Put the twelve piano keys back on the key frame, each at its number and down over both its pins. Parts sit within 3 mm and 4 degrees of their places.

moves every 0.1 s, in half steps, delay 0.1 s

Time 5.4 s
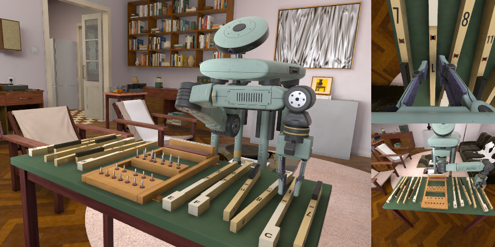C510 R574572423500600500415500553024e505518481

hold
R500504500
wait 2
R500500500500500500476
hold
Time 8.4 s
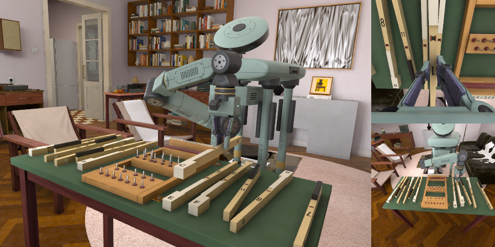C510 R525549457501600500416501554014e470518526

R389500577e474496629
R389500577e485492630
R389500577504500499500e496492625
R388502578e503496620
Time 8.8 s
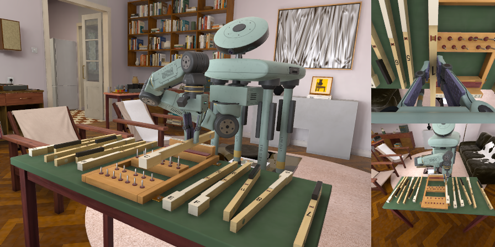C510 R506549470501600501416500554014e466518545

R389500577e513494613
R391500576e516498604
R400502570502502501500e515506583
R413508559e521494569
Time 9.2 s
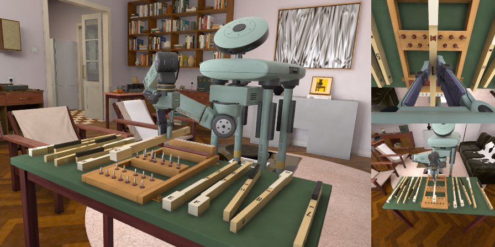C510 R480549488502600502416500554014e468518573

R432514545e521492554
R457512530e512498534
R477510515500500500500e503506516
hold
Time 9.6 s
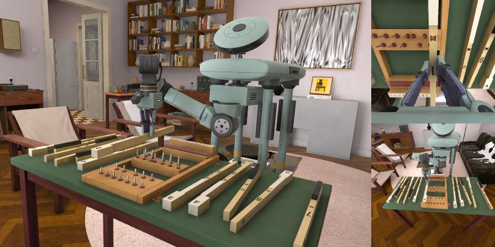C510 R469551497502600503417500555014e471517580

hold
hold
hold
R500506500
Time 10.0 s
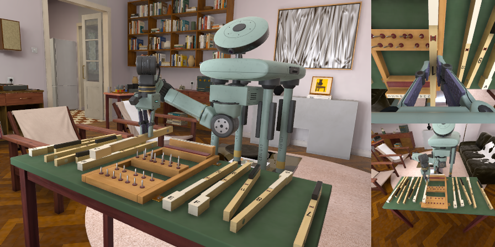C510 R468552497502600503417500555014e471518581

R498512499
R498516499
R500516500
R502516499
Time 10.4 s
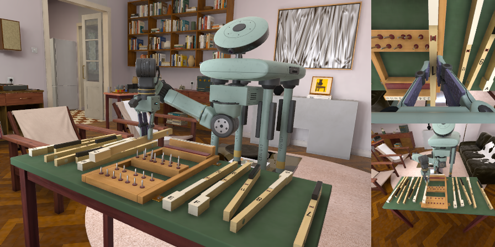C510 R467554497502600503417500555014e470519581

R500514500
R500514500
R500516500
R501524502497500503500
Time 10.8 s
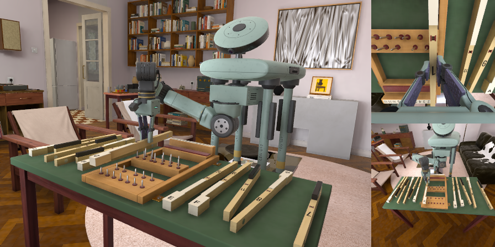C510 R467558497502600503417500555014e470521582

R501532502495500504500
R501530502495500504500
R500522500
R501512502498500501500
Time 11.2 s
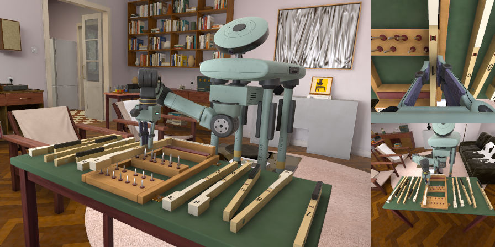C510 R467563497500600501416499555014e470523584

hold
R500502500
hold
hold
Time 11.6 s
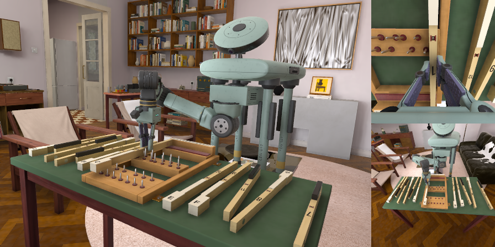C510 R468565497500600500416500555014e470525585

R500498500
hold
hold
R500500500500500500510
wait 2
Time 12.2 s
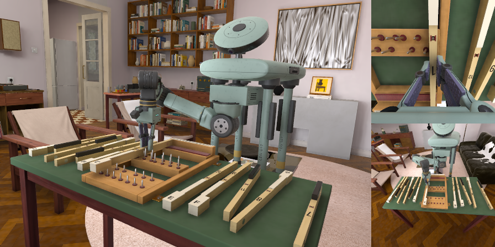C510 R468564497500600500416500555015e470525585

hold
hold
hold
R500494500
R500486500
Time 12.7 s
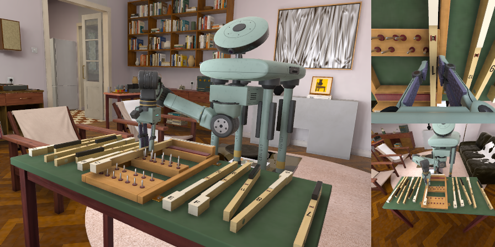C510 R468564497500600500416500555024e470525585

R500468500
R498452501
R492448509
R478454517
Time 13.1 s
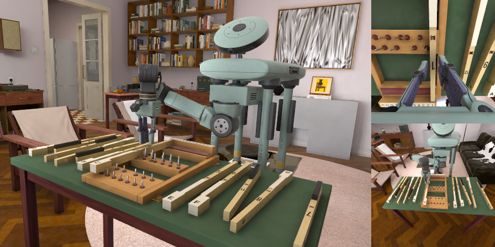C510 R467557497500600500416500555024e470522584

R456470534500502500500
R437486548e524484539
R419496564e528488546
R409498573
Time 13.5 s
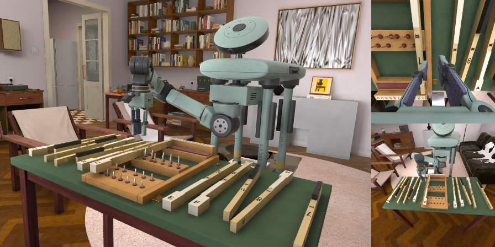C510 R457552505500600500417500556024e473519588

R403502575
R402502575501502502500e515502529
R402502575e520486523
R403500575501502502500e512490513
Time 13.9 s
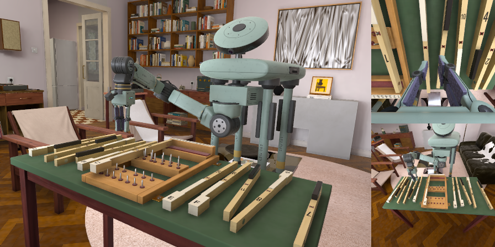C510 R438552520500600500417500556024e477520596

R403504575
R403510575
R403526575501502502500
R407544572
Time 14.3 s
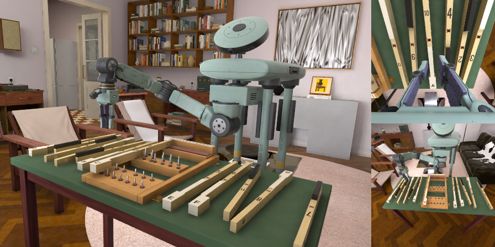C510 R418553536500600499418501557024e478520598

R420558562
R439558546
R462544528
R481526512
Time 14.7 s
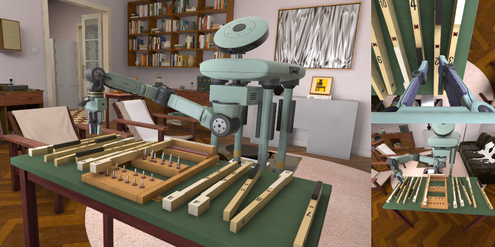C510 R402564548500600499418501557024e475527597

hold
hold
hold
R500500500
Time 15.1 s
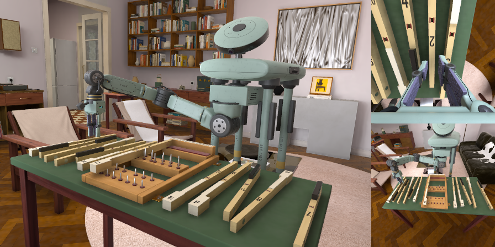C510 R402566549500600500418500557024e475528597

hold
R496500495
R492500488
R484500474
R475500459
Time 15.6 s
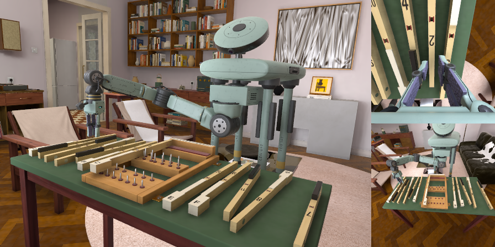C510 R400565547500600500418500558024e473528594

R469500453
R470500455
R478500469500502500500
R486500481
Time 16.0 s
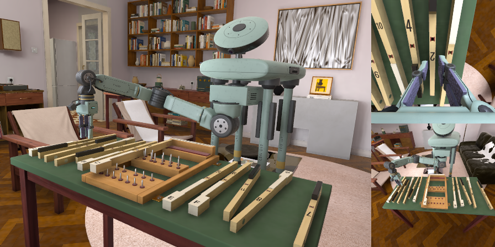C510 R394565538500600500418500557024e468528584

hold
hold
hold
hold
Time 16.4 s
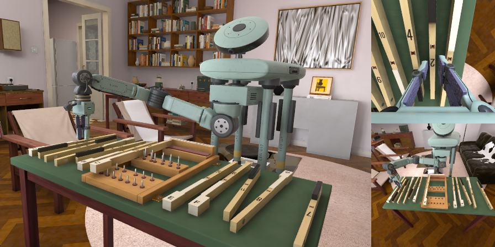C510 R393566537500600500419500558024e468528583

hold
R499504498
R498508494
R498512492
R498516494
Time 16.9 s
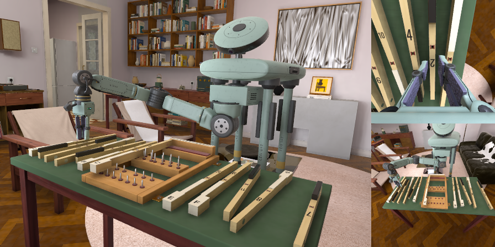C510 R393566536500600500419500558024e468528583

R499518496
R499518498
R499516498
R500514500
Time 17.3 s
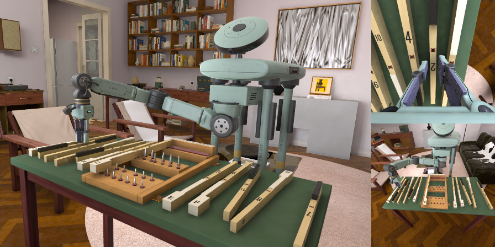C510 R393570535500600500419500558024e467530583

R500510500
R501506502
hold
R500502500
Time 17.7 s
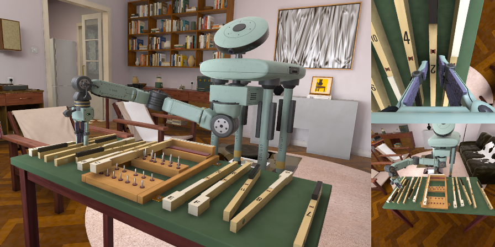C510 R393572535500600500419500558024e467531583

hold
hold
R500500500502500499476
hold
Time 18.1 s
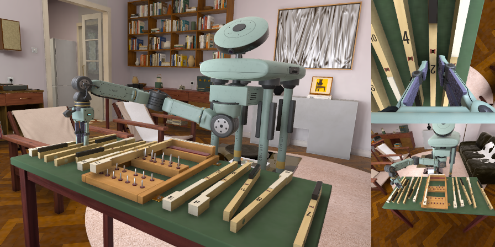C510 R393572535500600500419500558024e467531583

hold
hold
hold
hold
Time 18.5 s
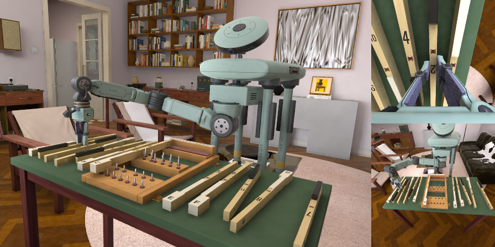C510 R393572535500600500419500558014e467531583

hold
hold
R500498500
R500494500
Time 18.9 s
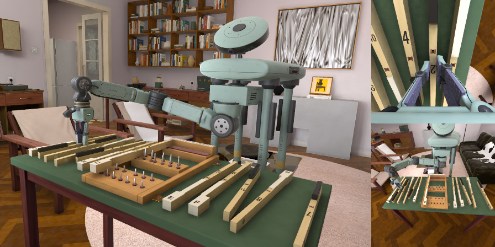C510 R393572535500600500419500558014e467531583

R500486500
R500468500
R502446499
R509424495
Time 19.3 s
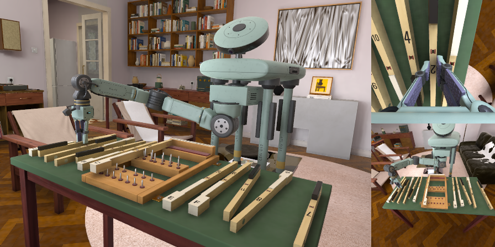C510 R393569535500600500419500558014e467529582

R523416487
R546422474
R572440462
R594462451
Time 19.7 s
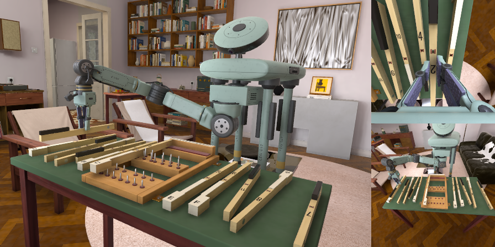C510 R400552532500600500419499558014e470520582

R609480444499498498500
R618494440
R618498440501498496500
R620500439503498495500
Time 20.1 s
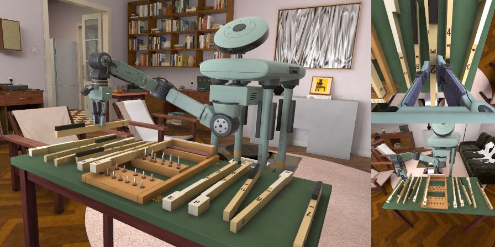C510 R422548520499600501418499557014e474517588

R619500437
R617500438501498498500
R618500440
R618502440501496496500
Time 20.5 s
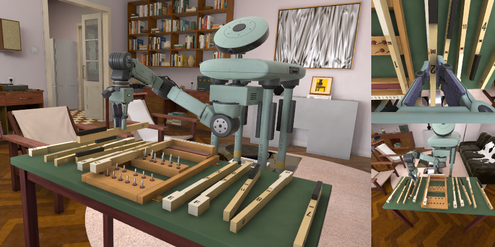C510 R443548509500600502417499556014e475514588

R610502442
R593508449
R576514461499498498500
R549514475
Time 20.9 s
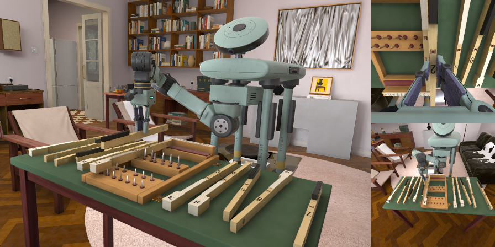C510 R465549498501600503416499555014e476510583

R523508487
R508504493
hold
hold
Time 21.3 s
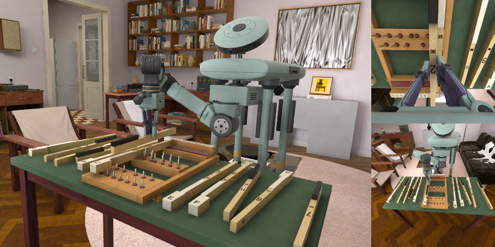C510 R471551495502600503416500554014e475509581

hold
R498506501
R498512501
R498516501
R497516503
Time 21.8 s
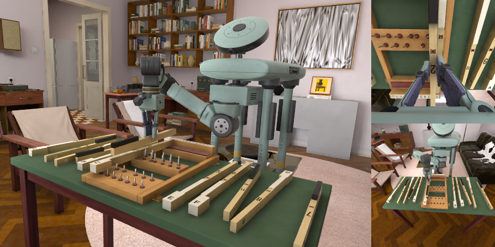C510 R471552494502600503416500554014e475510581

R497514503
R498514501
R499514498
R499516498500502500500
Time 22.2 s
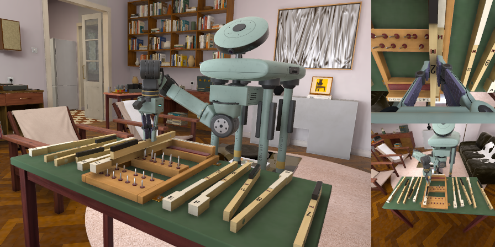C510 R471555495502600503416500554014e474511582

R500520500
R500526500
R500522500
R500512500
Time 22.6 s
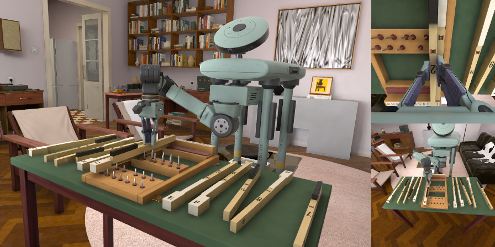C510 R471561495502600503417500555014e473513582

R500504500
hold
hold
hold
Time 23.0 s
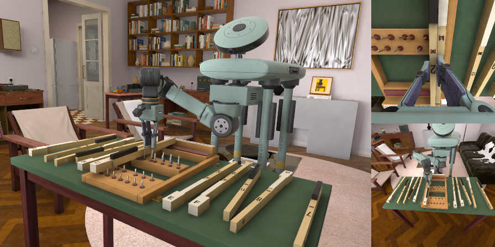C510 R471562495502600503417500555014e473513582

R499500498500500500510
hold
hold
hold
hold
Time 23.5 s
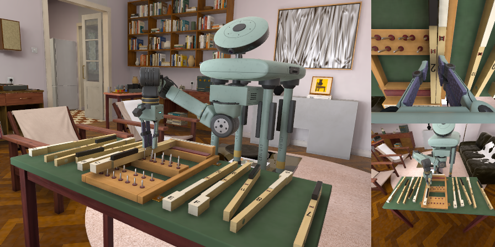C510 R471561495502600503417500555024e473513582

hold
R499496502
R497488503
R486474510
R475464520
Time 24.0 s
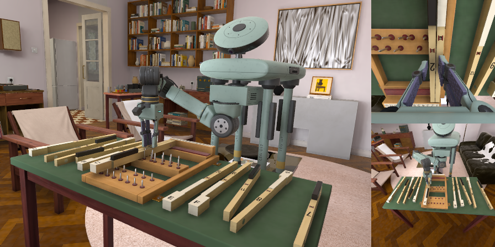C510 R470560495502600503416500555024e473513582

R451468538500502500500
R430478550
R413488564500504500500
R406496570
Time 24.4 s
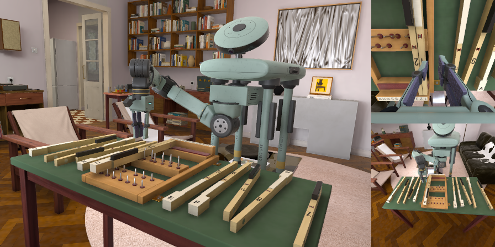C510 R459554503502600503417500556024e475513587

R403500573499502502500
R403502573499502502500
R401502574501504502500
R402502571501504502500
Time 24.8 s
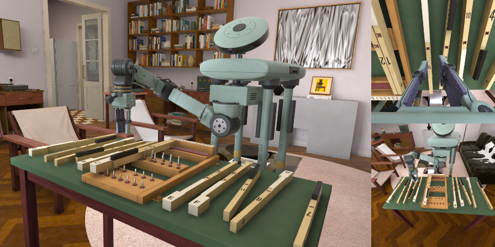C510 R437554520502600502419501558024e477519595

R401500574
R401502574499502502500
R402502571499502502500
R402506571
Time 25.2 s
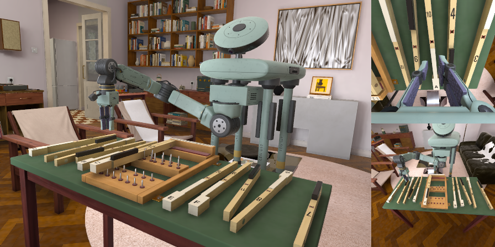C510 R419554533502600500419501559024e477521596

R404518571501504504500
R409534567
R421548557
R436552544499502502500
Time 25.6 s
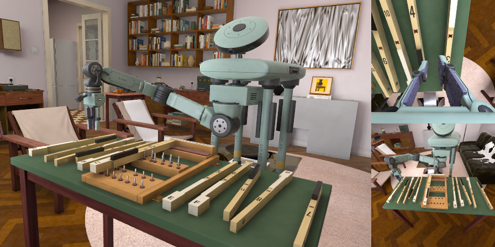C510 R398560549501600500421501561024e473525591

R461540524
R479524513
hold
hold
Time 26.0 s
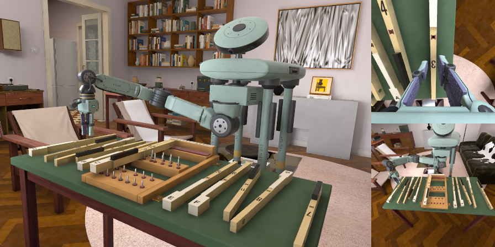C510 R392566553501600500421501562024e471528590

hold
R500500500
R500502500
R500510500
R502518499
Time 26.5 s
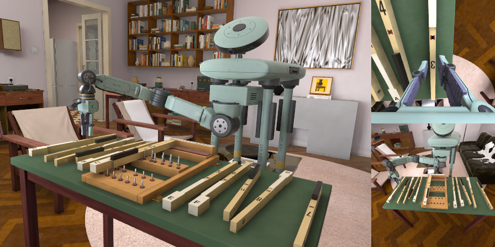C510 R392566553500600500421500562024e471528591

R502524499500498500500
R500526500
R500522500
R500514500
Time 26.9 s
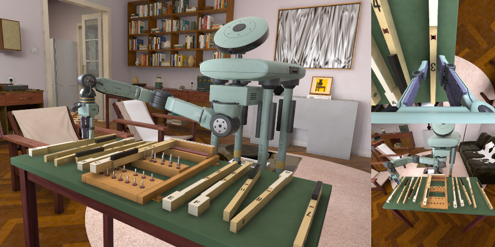C510 R393570553500600500421500561024e471530592

R500506500
hold
hold
hold
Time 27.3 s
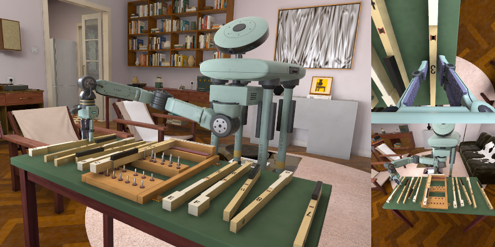C510 R393572553500600500421500561024e471531593

R500500500500500500476
hold
hold
hold
hold
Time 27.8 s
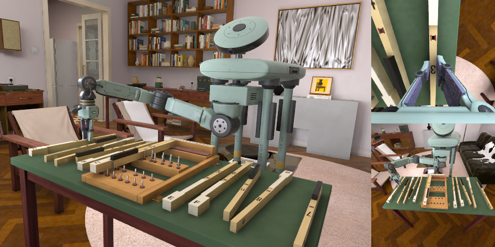C510 R393572553500600500421500561015e471531593

hold
hold
hold
R500498500
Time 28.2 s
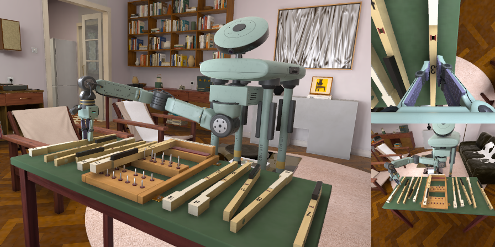C510 R393572553500600500421500561014e471531593

R500492500
R500478500
R500456500
R505436496
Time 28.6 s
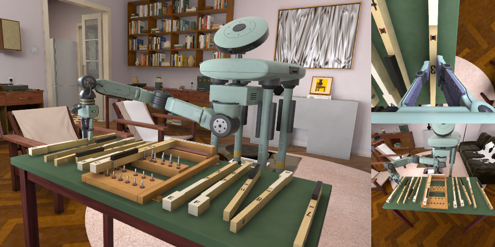C510 R393569553500600500421500561014e471529591

R514418490
R532418476
R554426459
R576452442502500499500
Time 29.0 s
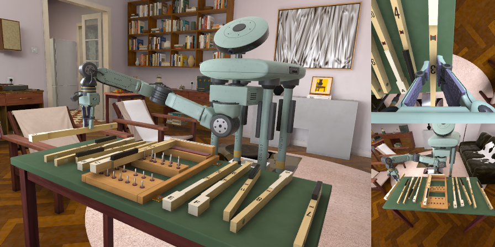C510 R397553550500600500421500561014e473521590

R594472430501498498500
R600490424
R606496420499496498500
R606500420499496498500
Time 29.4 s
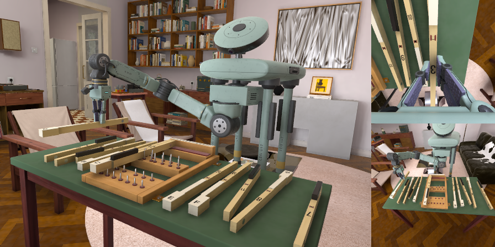C510 R413548537500600501420499560014e477518594

R604500421501496496500
R607500420501496496500e497494489
R606500420
R607500420499496498500
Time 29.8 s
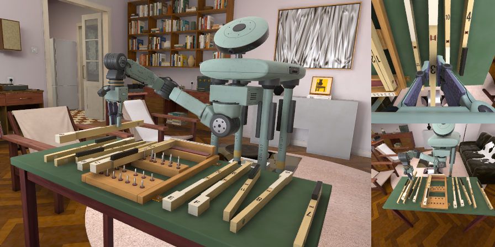C510 R435548521500600502419499558014e478516594

R607500418501496498500
R606500420501496498500
R604502421
R591504429499496496500
